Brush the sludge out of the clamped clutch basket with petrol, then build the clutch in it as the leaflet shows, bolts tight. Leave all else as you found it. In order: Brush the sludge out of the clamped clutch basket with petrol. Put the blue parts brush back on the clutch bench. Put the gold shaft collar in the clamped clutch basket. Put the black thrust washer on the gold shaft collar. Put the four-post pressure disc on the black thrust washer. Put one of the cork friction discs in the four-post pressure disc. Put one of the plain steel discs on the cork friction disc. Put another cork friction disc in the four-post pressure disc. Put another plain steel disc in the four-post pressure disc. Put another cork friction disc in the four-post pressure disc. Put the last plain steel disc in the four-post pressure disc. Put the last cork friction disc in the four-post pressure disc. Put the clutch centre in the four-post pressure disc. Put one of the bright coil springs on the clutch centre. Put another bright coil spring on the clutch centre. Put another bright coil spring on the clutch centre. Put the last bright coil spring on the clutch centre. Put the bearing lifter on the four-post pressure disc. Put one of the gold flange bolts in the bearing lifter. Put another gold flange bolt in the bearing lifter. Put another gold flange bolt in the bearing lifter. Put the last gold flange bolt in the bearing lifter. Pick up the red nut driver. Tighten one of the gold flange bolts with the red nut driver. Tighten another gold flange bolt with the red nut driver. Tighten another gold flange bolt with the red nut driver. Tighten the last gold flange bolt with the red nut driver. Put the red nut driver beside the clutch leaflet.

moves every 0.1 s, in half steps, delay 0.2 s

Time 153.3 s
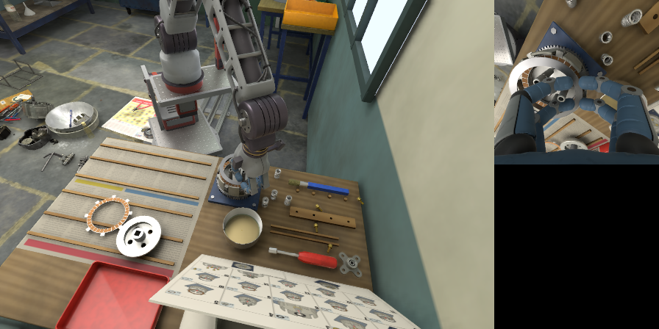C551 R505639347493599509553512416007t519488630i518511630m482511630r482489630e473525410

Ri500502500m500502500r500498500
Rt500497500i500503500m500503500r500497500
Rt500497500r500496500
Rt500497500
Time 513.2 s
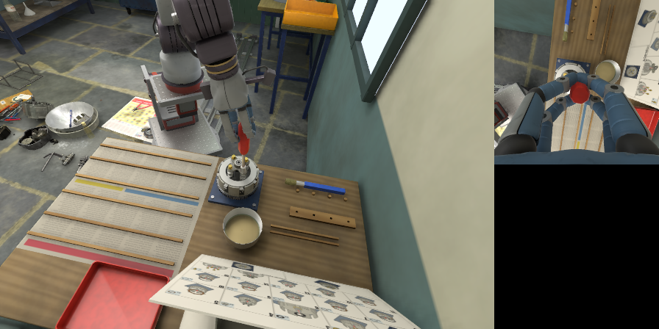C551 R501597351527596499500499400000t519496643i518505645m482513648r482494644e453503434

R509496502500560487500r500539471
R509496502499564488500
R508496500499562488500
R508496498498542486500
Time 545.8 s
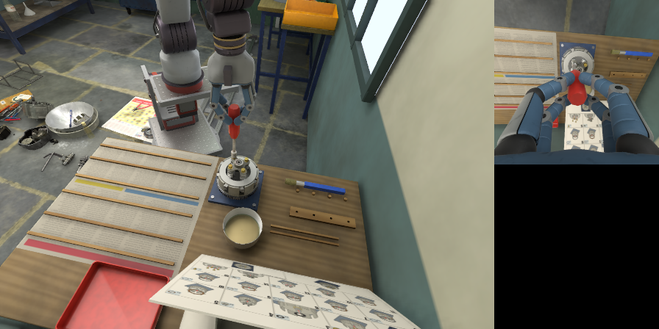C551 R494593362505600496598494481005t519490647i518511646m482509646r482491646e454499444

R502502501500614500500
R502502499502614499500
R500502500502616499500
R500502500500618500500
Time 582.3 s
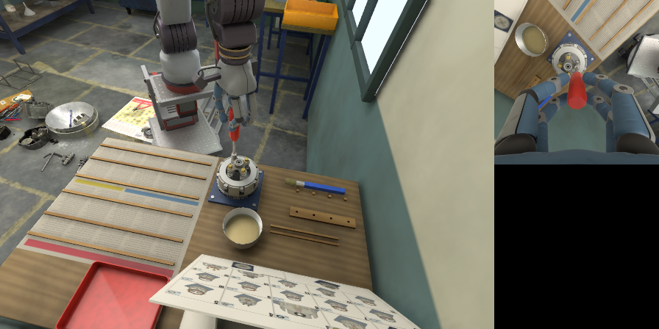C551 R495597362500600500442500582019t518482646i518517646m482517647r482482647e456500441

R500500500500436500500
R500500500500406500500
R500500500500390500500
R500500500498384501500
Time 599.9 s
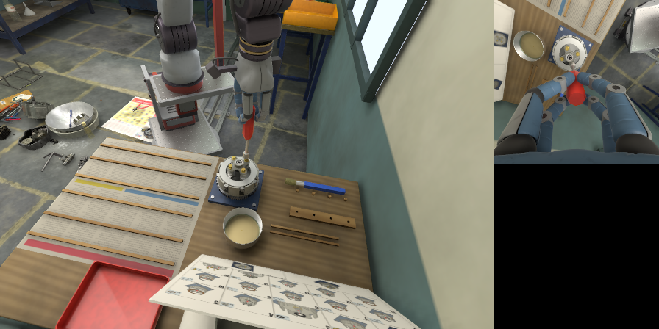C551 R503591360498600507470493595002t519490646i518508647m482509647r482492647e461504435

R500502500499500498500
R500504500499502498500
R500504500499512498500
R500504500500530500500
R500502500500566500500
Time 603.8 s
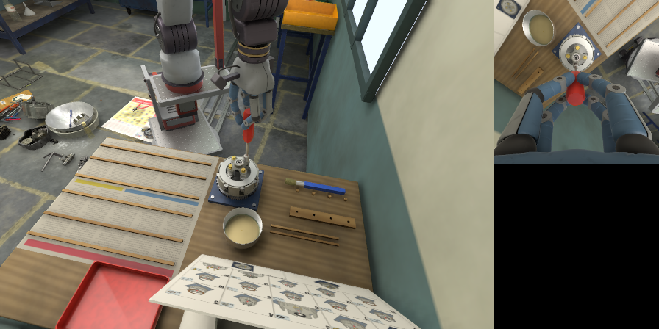C551 R503595361500600500437500577002t519490646i518508647m482509647r482492646e460502438

Rt500496500i500505500r500493500
Rt499497500r500494500
hold
hold
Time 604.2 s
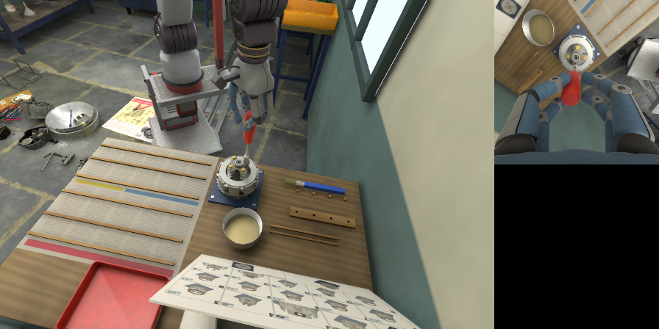C551 R503595361500600500436500577016t519483646i518515647m482515647r482485646e460502438

R500500500500486500500t500501500r500501500
R500500500500464500500r500502500
R500500500500432500500
R500500500500402500500
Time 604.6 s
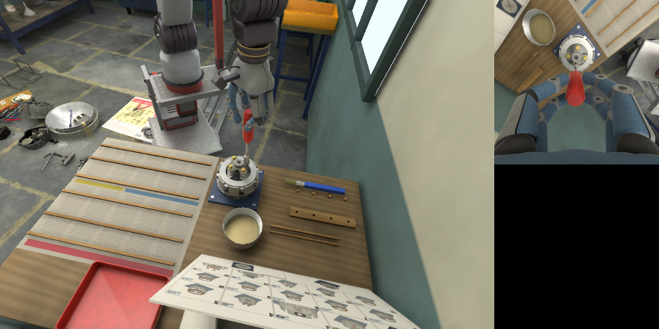C551 R503595361500600500436500576019t518482646i518516647m482516647r482481646e460502438

R499500498498386501500
R499502498498382501500
R500502500500380500500
R500500500500380500500
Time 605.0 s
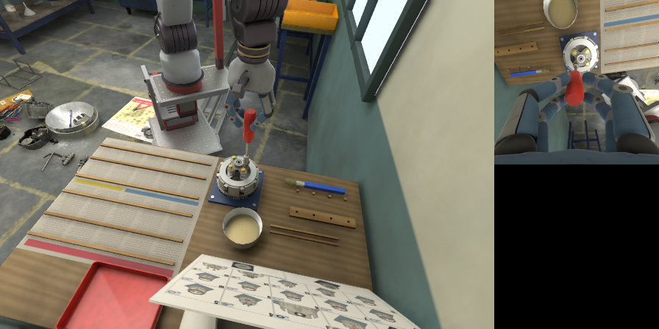C551 R503595361500600500404500529018t518483646i518516647m482516647r482483646e460502438

R500500500498382501500
R500500500498382501500
R500502500500382500500
R500500500500382500500
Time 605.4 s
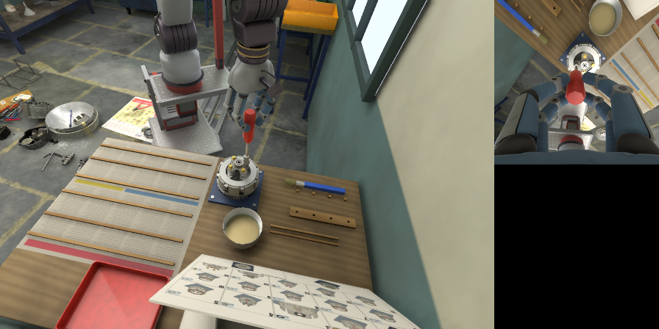C551 R503595360500600500417500444018t518483646i518516647m482516647r482483646e460502438

R500500500500380500500
R500500500498380501500
R500502500498382501500
R500502500500382500500
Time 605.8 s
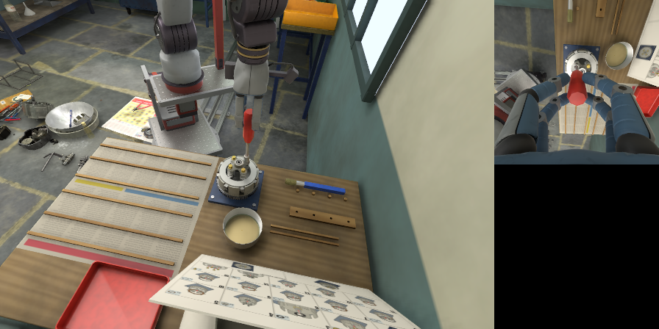C551 R503595360500600500502500400018t518483646i518517647m482516647r482483646e460502438

R502502499500382500500
R499500498498382501500
R500500500498380501500
R500500500499380502500
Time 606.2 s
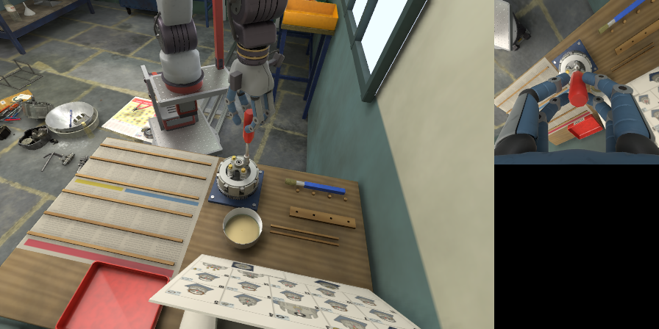C551 R503595360501600500572500430018t518483646i518517647m482516647r482483646e460502438

R500502500499382502500
R500502500500382500500
R500502500500382500500
R500500500498382501500
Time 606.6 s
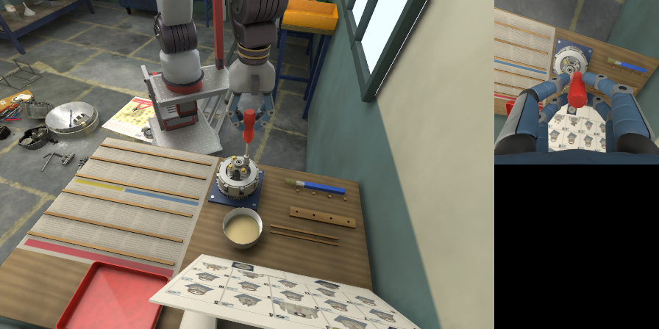C551 R503595360500600500599500512018t518483646i518517647m482516647r482483646e460502438

R500500500498380501500
R500500500498380501500
R500500500500382500500
R500500500500384500500
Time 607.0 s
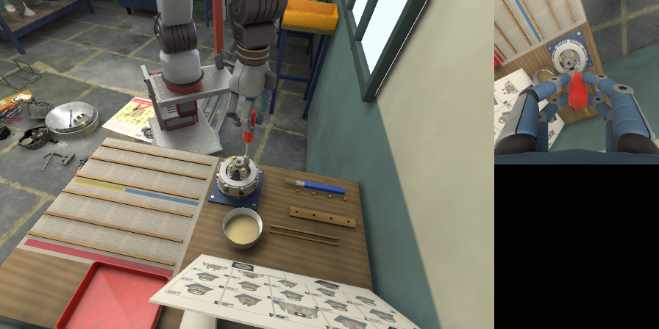C551 R503596360500600500554500584018t518483646i518517647m482516647r482483646e460502438

R501502498498420501500
R500500500498468501500
R500500500
hold
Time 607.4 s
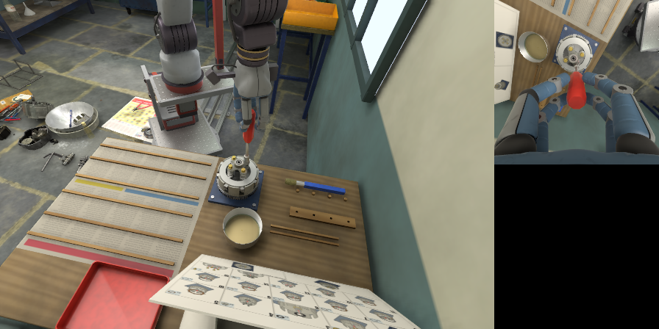C551 R503596360501600500469500595018t518483646i518517647m482516647r482483646e460503438

hold
Rt500502500i500498500m500498500r500502500
Rt500504500i500495500m500495500r500504500
Rt500504500
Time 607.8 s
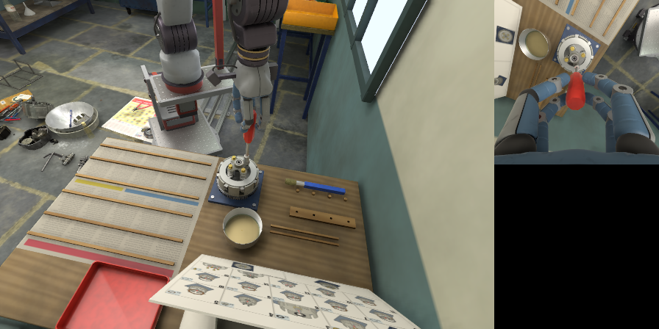C551 R503596360500600500466500594018t518483646i518517647m482516647r482483646e460503438

Rt500504500i500495500m500495500r500504500
Rt500504500r500504500
Rt500505498i500492497m500492497r500507497
Rt500514493i500479489m500478489r500521490
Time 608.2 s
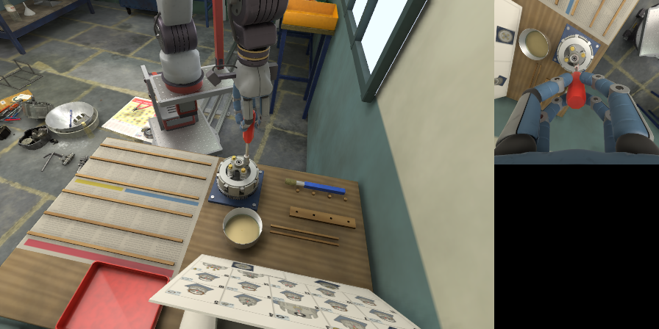C551 R503596360500600500466500594009t518487646i518512647m482512647r482487646e460503438

Rt500521488i500469481m500468481r500531482
R500500500500502500500t500518490i500474484m500474484r500526485
R500500500500510500500t500515492i500477487m500477486r500523487
R500498500500520500500t500514493i500479489m500479488r500521489
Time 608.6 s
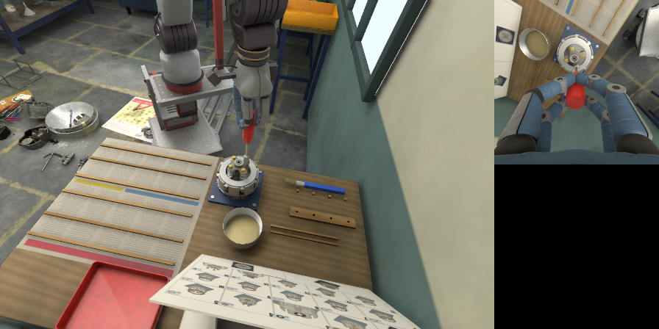C551 R503596360500600500466500594000t519493644i518505644m482505644r482493644e460503438

R500498500500536500500t499513494i500481490m500480489r500520490
R500500500500558500500t499512494i500482490m500481489r500519490
R500500500502586499500t499511495i500483491m500483491r500518491
R500500500502606499500t499510495i500485492m500485492r500516492
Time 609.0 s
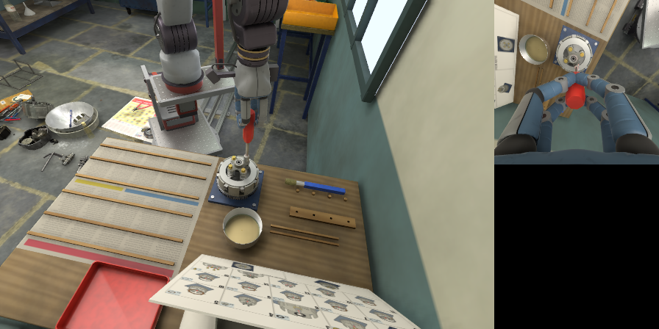C551 R503596360500600500482501598000t519493644i518504644m482504644r482493644e460503438

R500500500502614499500t499509496i500486493m500486493r500514493
R500500500500616500500t499508496i500488494m500487494r500513494
R500500500500618500500t500507497m500488495r500512495
R500500500502618499500i500490495m500489495r500511495
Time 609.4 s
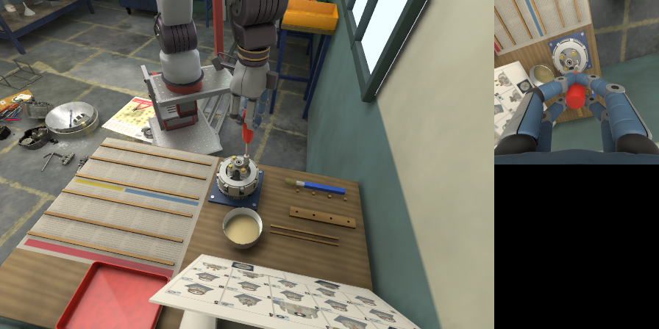C551 R503596360500600500552500585000t519493645i518504644m482505644r482493644e460503438

R500500500502616499500t499506498i500491496m500490496r500510496
R500500500502616499500i500492496m500492496r500509496
R500500500500618500500t499505498i500493497m500493496r500508497
R500500500500618500500t499504499i500495498m500495498r500506498
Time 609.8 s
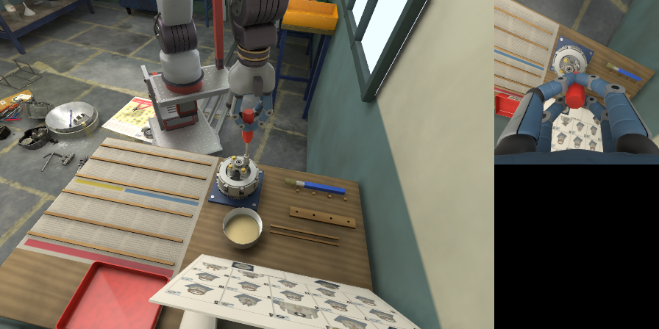C551 R503596360500600500597500526000t519493645i518505644m482505645r482493645e460503437

R500500500499616498500t500502500i500497499m500497499r500504499
R500500500501616498500t500501499i500498499m500498499r500503499
R500502500502618499500t499501500i500499500m500499500r500502500
R500502500502618499500t499500500i500500501m500500499r500501500
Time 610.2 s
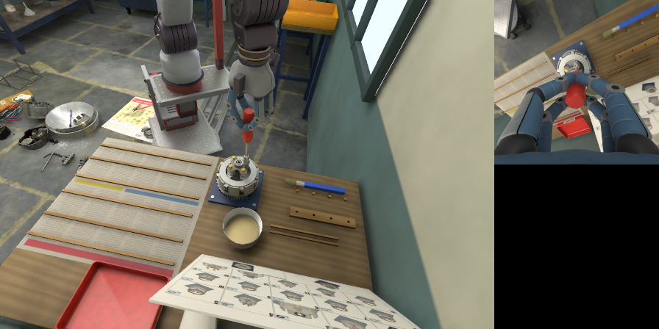C551 R503596360500600500575500434000t519493646i518506645m482506645r482493645e460503438

R500500500500616500500i500501500m500501500
R500500500500616500500t499500500i500501500r500499500
R500500500502618499500t500499500m500501500
R500500500502618499500
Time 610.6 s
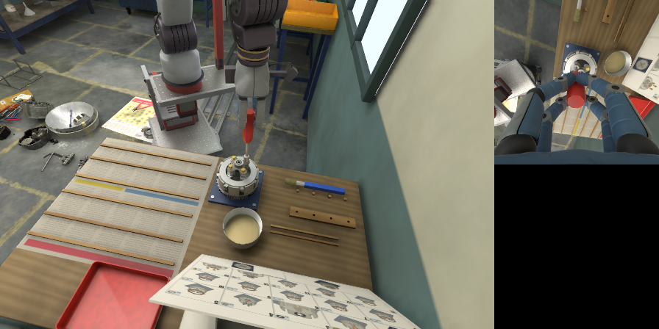C551 R503596360500600500497500400000t519492646i518507646m482507645r482493646e460503438

R500500500500616500500i500501500
R500500500500616500500
R500500500502618499500t499502499i500496499m500495499r500503499
R500500500502618499500t499504499i500493498m500493498r500505498
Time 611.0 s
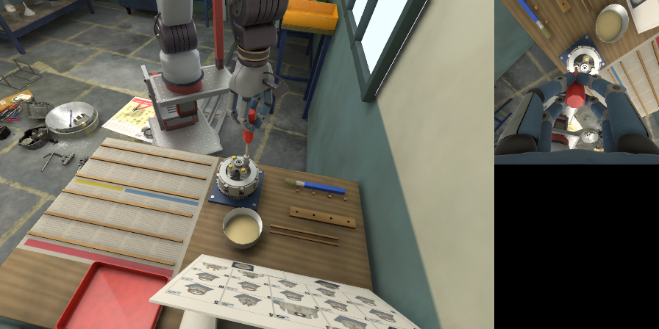C551 R503596360500600500429500430000t519492646i518507646m482508645r482492646e460503438

R500500500500616500500i500492498m500493498r500506498
R500500500500616500500i500494498m500495498r500505498
R500500500502618499500t499502499i500496499m500497499r500503499
R500500500502604499500i500498499m500498499r500502499
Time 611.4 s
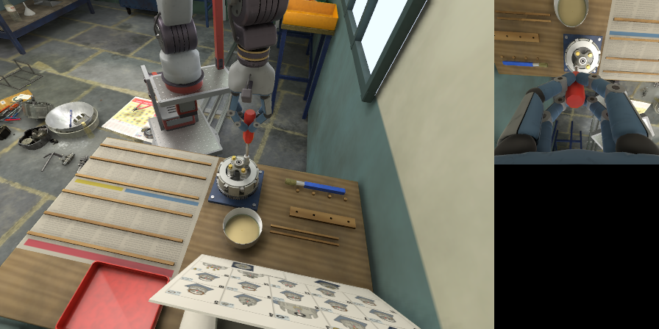C551 R503596360500600500400500510000t519492646i518507646m482506645r482492645e460503438

R500500500500558500500t499501500m500499500r500501500
R500500500500518500500i500499500
Rr500501500
R500502500t500501500i500499500m500499500r500501500
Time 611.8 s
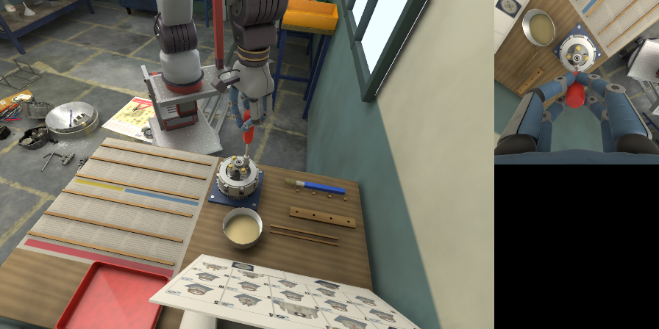C551 R503596360500600500437500578000t519491646i518507646m482506646r482492646e460503438

Rr500499500
Ri500499500m500499500r500499500
Rt499499500i500501500m500501500
Rt499496500i500505500m500506500r500496500
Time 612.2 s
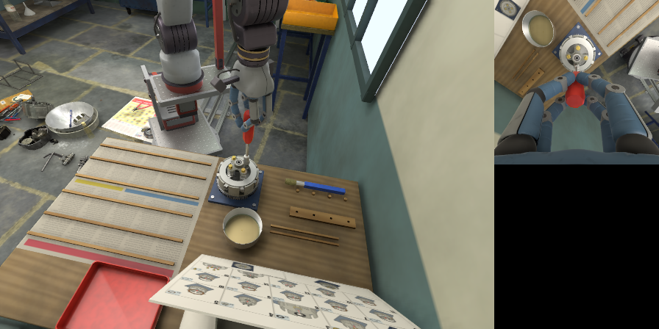C551 R503596360500600500438500579000t519491647i518507646m482506646r482492646e460503438

Rt499493500i500508500m500510501r500493501
Rt499493500i500508500m500510501r500493501
Rt499494500i500506500m500506500r500493501
hold
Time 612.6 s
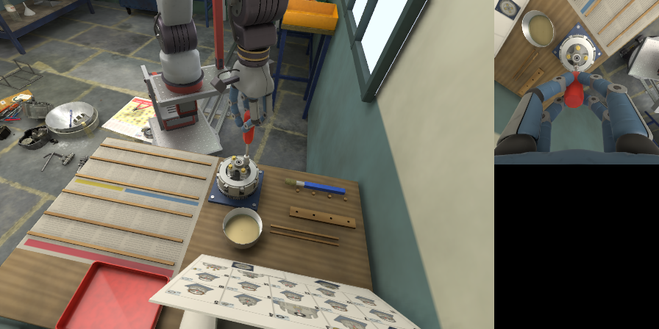C551 R503596360500600500438500578004t519489647i518509646m482509646r482490646e460503437

R500500500t499497500m500501500r500496500
Rt500499500r500499500
Rt500501500r500501500
hold
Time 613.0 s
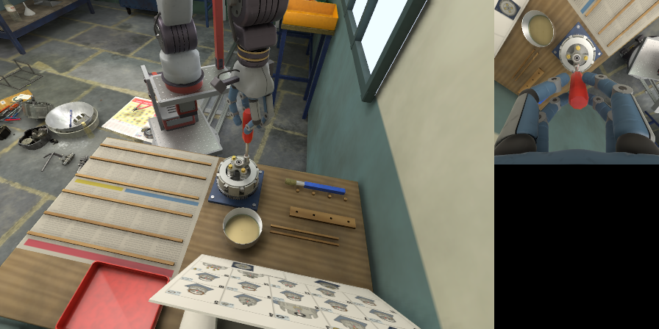C551 R503596360500600500438500578019t518482647i518516646m482516646r482482647e460503437

R500500500500486500500
R500500500500466500500
R500500500498436501500
R500500500498404501500
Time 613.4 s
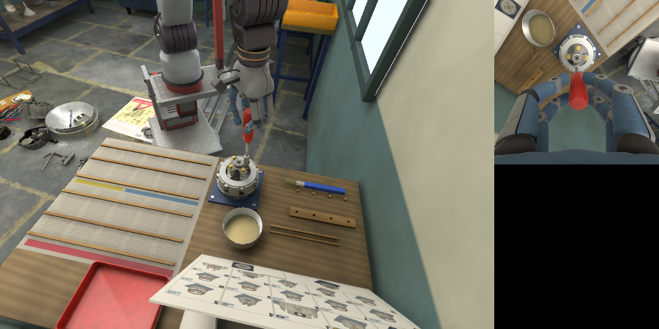C551 R503596360500600500435500576018t518483647i518517646m482517647r482483647e460503437

R500500500500386500500
R500500500500382500500
R500500500498382501500
R500500500498380501500
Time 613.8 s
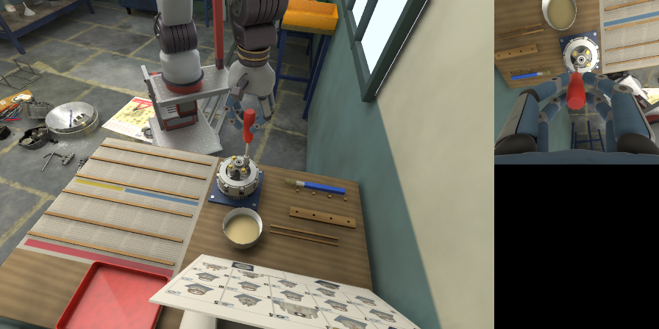C551 R503596360500600500402500522018t518483647i518517646m482517647r482483647e460503437

R500500500500380500500
R500500500500382500500
R500500500498382501500
R500500500498380501500
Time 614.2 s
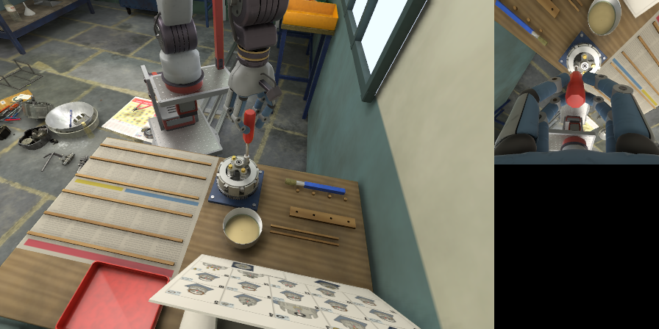C551 R503596360500600500422500438018t518483647i518517646m482517647r482483647e460503437

R500500500500380500500
R500500500500382500500
R500500500498382501500
R500500500498382501500
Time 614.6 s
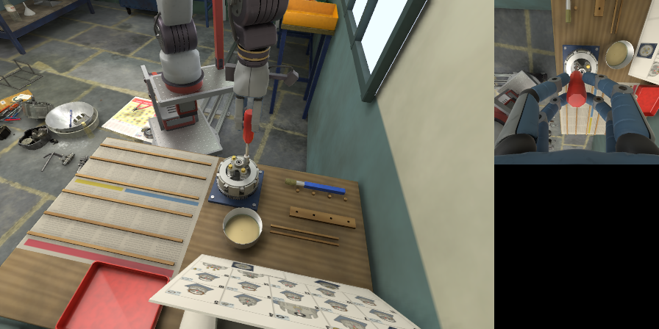C551 R503596360500600500499500400018t518483647i518517646m482517647r482483647e460503438

R500500500500380500500
R500500500500380500500
R500500500498382501500
R500500500498382501500
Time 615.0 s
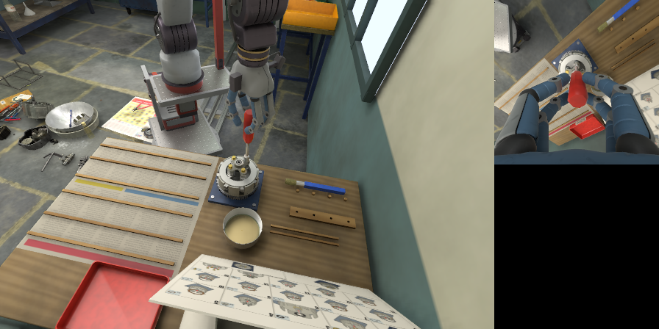C551 R503596360501600500577500436018t518483647i518517646m482517647r482483647e460503438

R500500500498380501500
R500500500498380501500
R500500500499382502500
R500500500499382502500
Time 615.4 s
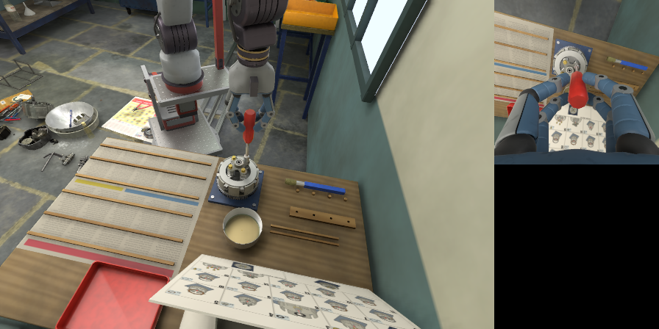C551 R503596360501600500598499520018t518483647i518517646m482517647r482483647e460503438

R500500500500380500500
R500500500500380500500
R500500500498382501500
R500500500498384501500
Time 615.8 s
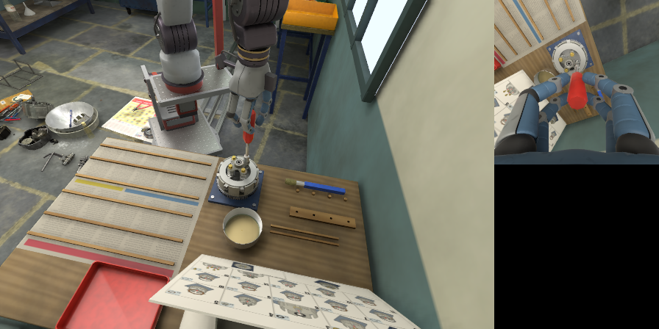C551 R503596360500600500556500583018t518483647i518517646m482517647r482483647e460503438

R500500500500416500500
R500502500500464500500
hold
hold
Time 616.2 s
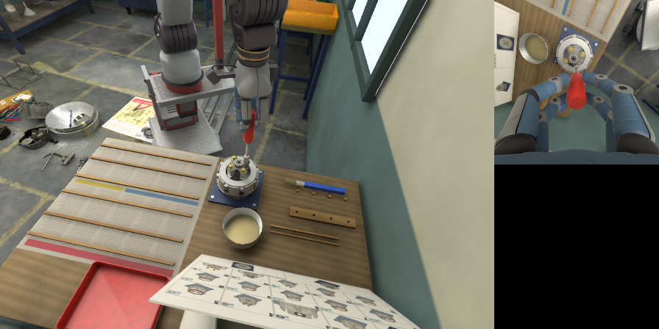C551 R503596360500600500475500597018t518483647i518517646m482517647r482483647e460503437

R500500500500500500500t500501500m500499500r500501500
Rt500504500i500496500m500495500r500505500
Rt500505500
Rt500505500i500495500m500495500r500505500
Rt500502500i500497500m500498500r500502500
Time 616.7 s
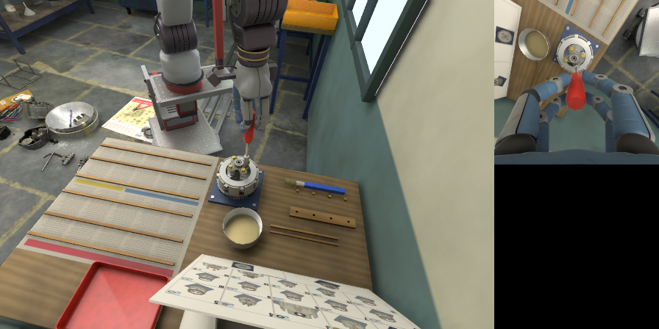C551 R503596360501600500467500594014t518485647i518515646m482515647r482485647e460503438

Rt500509496i500486494m500486494r500514494
Rt500502500i500499500m500498500r500502500
Rt500504498i500494498m500493497r500507497
Rt500511495i500485493m500484492r500516492
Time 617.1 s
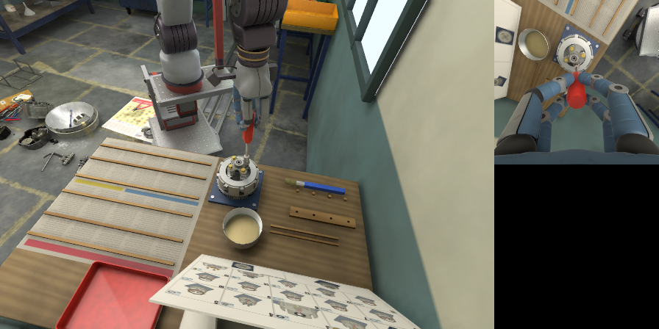C551 R503596360501600500467500594001t518491645i518508645m482508645r482492645e460503438

Rt500517491i500476487m500475486r500525486
Rt500514494i500480490m500480490r500520490
R500498500500506500500t500510495i500485492m500484492r500517492
R500498500500514500500t500508497i500487494m500487494r500514494
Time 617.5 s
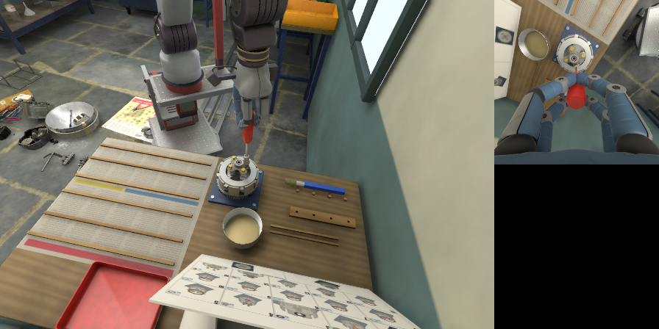C551 R503596360500600500467500594000t519494644i518506644m482505644r482494644e460503438

R500498500500528500500t499506498i500490496m500490496r500511496
R500500500500544500500t499504499i500493497m500493497r500508497
R500500500500572500500t499502499i500495498m500495498r500505498
R500500500502598499500t499501500i500497499m500497499r500503499
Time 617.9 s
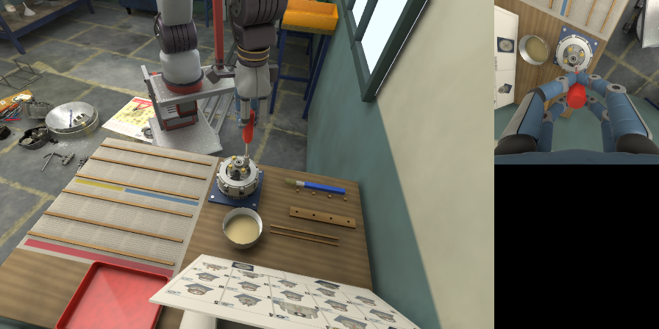C551 R503596360500600500478500598000t519494645i518506645m482506645r482494645e460503438

R500500500502612499500t499500500i500498500m500498500r500502500
R500500500502616499500t499500500i500499500m500499500r500501500
R500500500502616499500t500499500i500499500m500500499r500500499
R500500500502616499500i500501500m500501500
